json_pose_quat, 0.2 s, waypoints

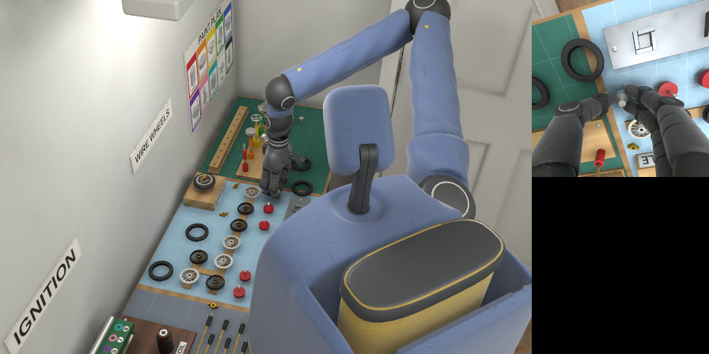R 613 -155 15, 0 0 -100, -50 86 0, 10, tips 0 -17 177, 15 15 178, -15 15 179. Base. Camera -551 519 1249, 66 -36 -66, -47 -88 1
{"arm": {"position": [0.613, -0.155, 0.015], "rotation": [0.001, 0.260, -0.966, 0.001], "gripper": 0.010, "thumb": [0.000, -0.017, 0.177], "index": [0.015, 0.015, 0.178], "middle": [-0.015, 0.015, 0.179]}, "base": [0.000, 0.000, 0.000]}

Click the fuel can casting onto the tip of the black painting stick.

{"arm": {"gripper": 0.000, "thumb": [0.000, -0.003, 0.170], "index": [0.015, 0.005, 0.173], "middle": [-0.015, 0.004, 0.174]}}
